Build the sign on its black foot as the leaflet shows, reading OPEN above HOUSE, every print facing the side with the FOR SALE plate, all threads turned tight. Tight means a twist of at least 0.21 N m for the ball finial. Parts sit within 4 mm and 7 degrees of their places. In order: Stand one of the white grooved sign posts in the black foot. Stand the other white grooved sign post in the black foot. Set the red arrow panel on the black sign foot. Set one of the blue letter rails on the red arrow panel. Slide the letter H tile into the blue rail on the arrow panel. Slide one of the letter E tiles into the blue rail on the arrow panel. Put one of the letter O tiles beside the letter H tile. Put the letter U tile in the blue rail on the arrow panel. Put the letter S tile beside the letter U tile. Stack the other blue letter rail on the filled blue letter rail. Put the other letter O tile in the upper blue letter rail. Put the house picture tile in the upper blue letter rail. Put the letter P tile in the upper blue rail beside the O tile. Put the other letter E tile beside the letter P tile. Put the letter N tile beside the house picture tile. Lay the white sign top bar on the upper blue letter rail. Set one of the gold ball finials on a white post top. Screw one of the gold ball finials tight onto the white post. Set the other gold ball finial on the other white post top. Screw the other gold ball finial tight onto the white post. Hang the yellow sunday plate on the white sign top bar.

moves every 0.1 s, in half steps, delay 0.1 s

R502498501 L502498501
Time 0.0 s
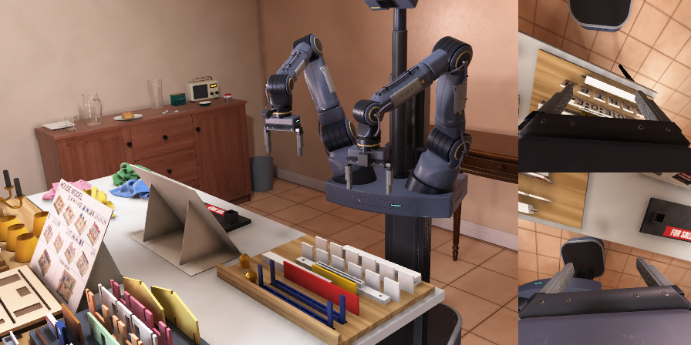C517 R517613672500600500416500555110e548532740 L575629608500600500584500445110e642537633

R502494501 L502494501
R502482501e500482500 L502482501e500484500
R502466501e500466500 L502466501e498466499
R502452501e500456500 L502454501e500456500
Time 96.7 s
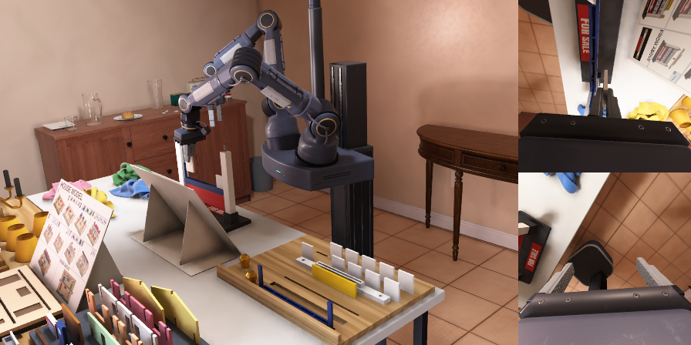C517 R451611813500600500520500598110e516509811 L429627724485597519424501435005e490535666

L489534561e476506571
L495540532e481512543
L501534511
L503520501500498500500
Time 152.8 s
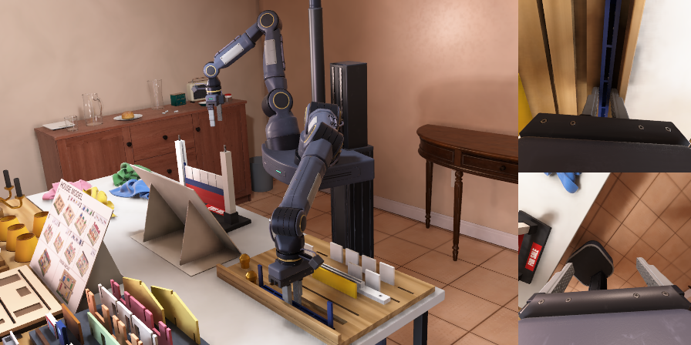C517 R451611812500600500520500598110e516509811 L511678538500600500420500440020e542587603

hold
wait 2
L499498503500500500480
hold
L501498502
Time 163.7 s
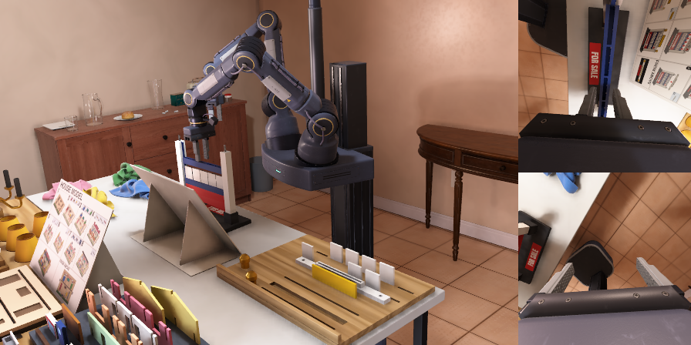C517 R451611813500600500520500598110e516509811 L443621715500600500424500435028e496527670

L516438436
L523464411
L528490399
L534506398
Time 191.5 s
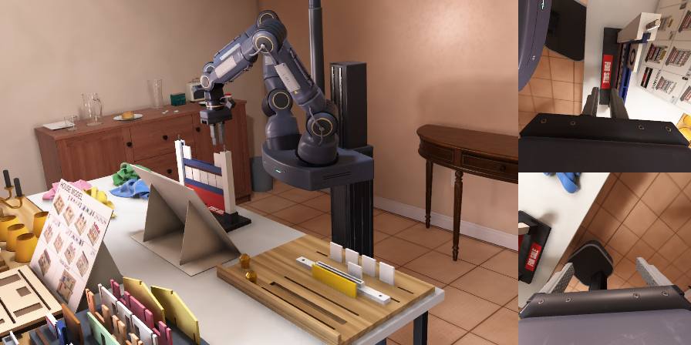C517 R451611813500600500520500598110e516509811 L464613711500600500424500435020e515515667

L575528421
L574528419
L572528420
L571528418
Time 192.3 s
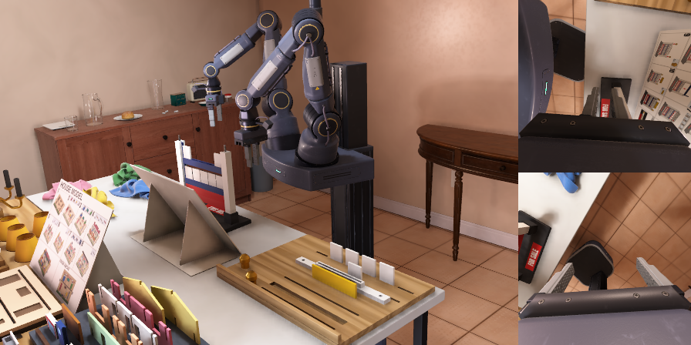C517 R451611813500600500520500598110e516509811 L494626676500600500423501437020e543510655

L564528415498502501500
L565530412
L565530412
L563528413
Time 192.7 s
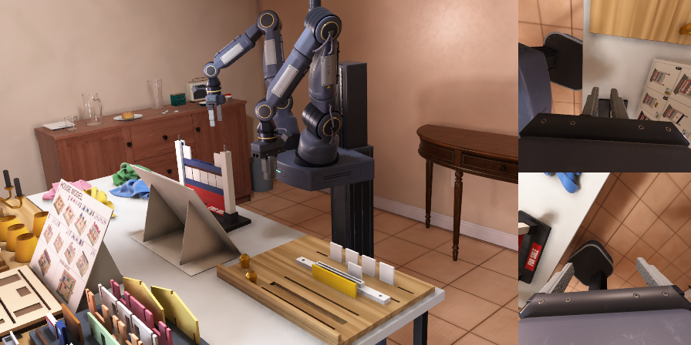C517 R451611813500600500520500598110e516509811 L507632657500600500422500437020e553510654

L562528412
L564528411499502498500
L562528412
L563528409
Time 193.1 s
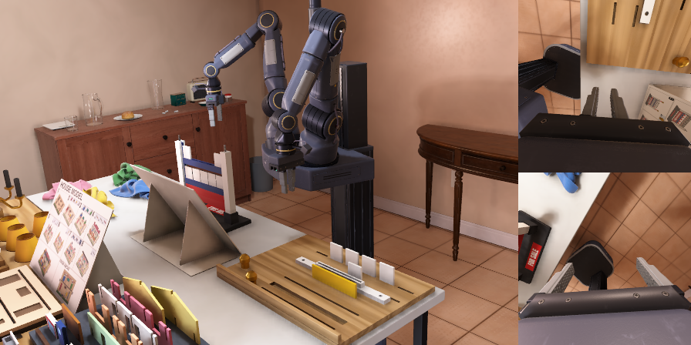C517 R451611813500600500520500598110e516509811 L521639638500600501422501438020e554511652

L563530409
L562530412498502501500
L562530412
L562530412e519532448
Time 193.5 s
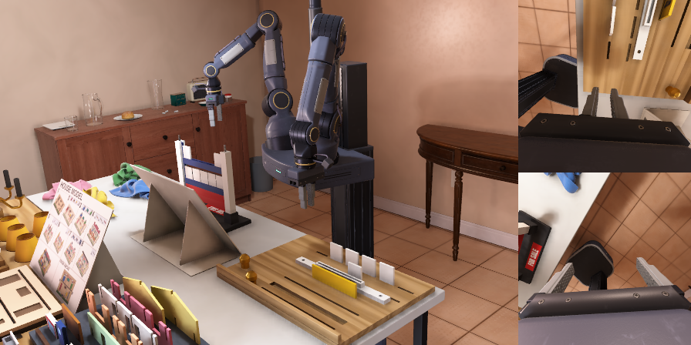C517 R451611813500600500520500598110e516509811 L534645619500600500421500439020e554515644

L562534414e534540442
L561542417e542548440
L551550432e540554441
L535558452e536556445
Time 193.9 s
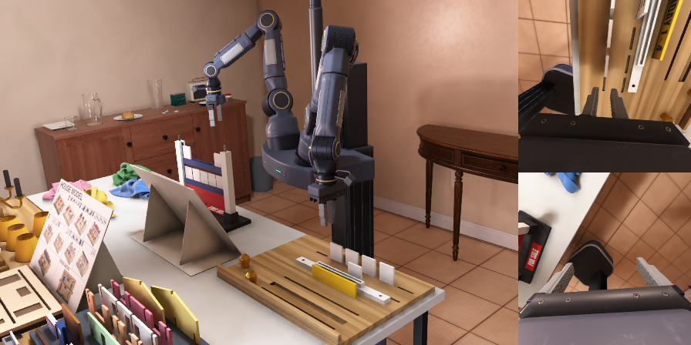C517 R451611812500600500520500598110e516509811 L546655602500600501421500439020e562525631

L517552474e524548457
L507536492e510532473
L503520501e503516485
Le502506495
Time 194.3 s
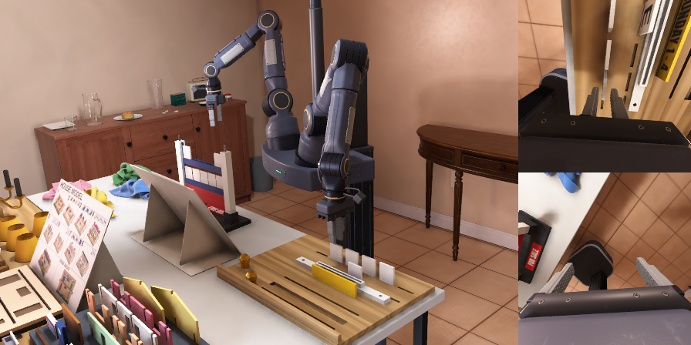C517 R451611812500600500520500598110e516509811 L549663598500600500421500439020e565533624

hold
hold
hold
L499508503
L499518503
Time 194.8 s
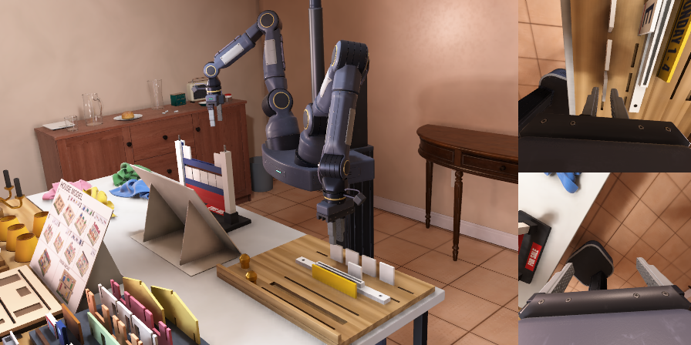C517 R451611812500600500520500598110e516509811 L549664599500600500421500439020e565533624

L498528501
L500534500
L501530502
L501520502
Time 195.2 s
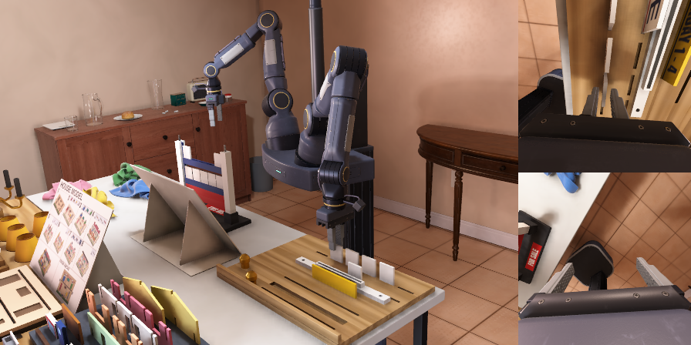C517 R451611812500600500520500598110e516509811 L548670599500600500421500439020e564538619

L501510502
hold
hold
L501498502500502500480
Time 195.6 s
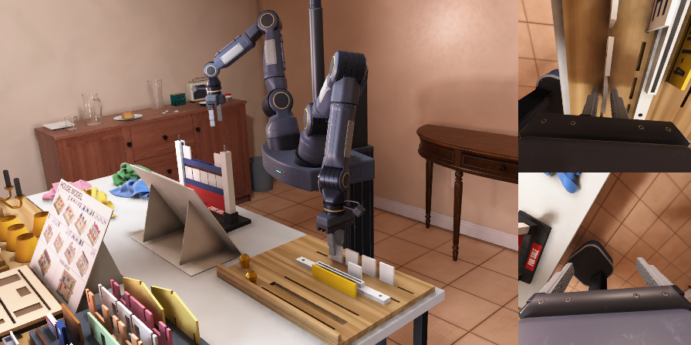C517 R451611812500600500520500598110e516509811 L548672599500600500421500439020e563539618

hold
hold
hold
hold
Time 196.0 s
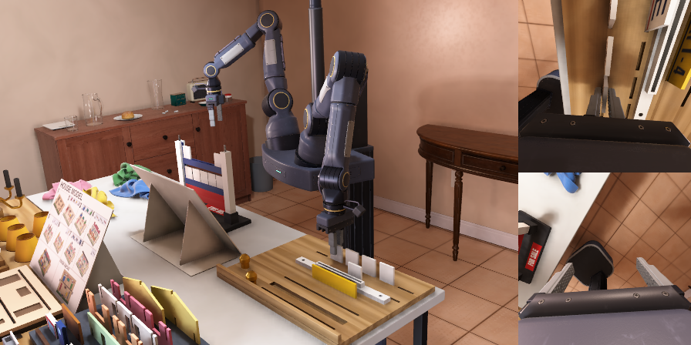C517 R451611812500600500520500598110e516509811 L548672599500600500420500439006e563539618

hold
hold
L500490500
L500480500
L501468502
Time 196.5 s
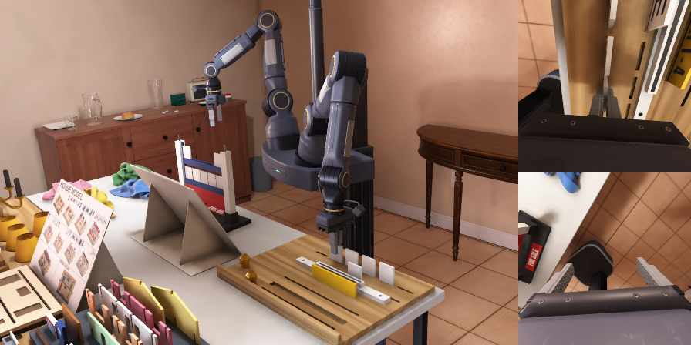C517 R451611812500600500520500598110e516509811 L548671599500600500420500439005e564538620

L499456503
L486440512
L471428526
L450430542
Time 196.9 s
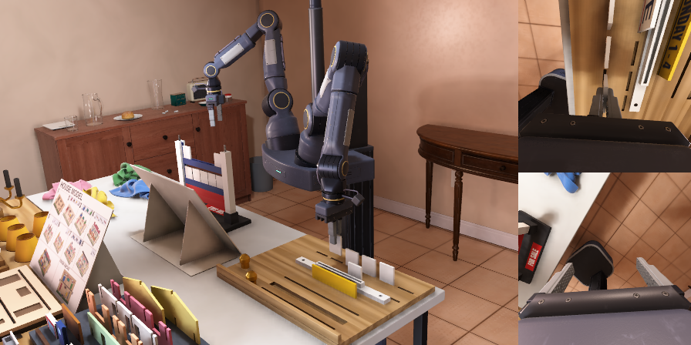C517 R451611812500600500520500598110e516509811 L546660600500600500420500439005e564528628

L434436554502498499500
L424446561
L423452562
L423454562
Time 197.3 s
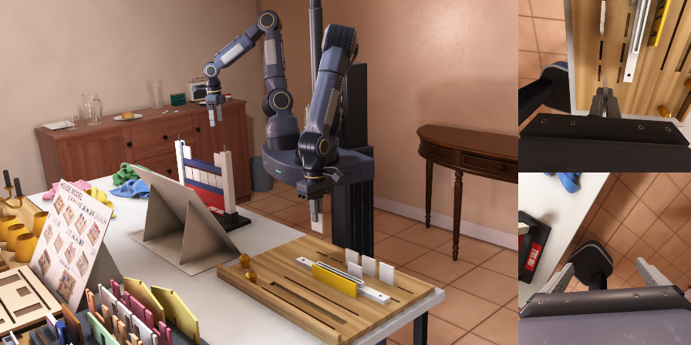C517 R451611812500600500520500598110e516509811 L532647612501600500421501439005e558519638

L419454564500498500500
L419454564
L419454564501498502500
L423456562
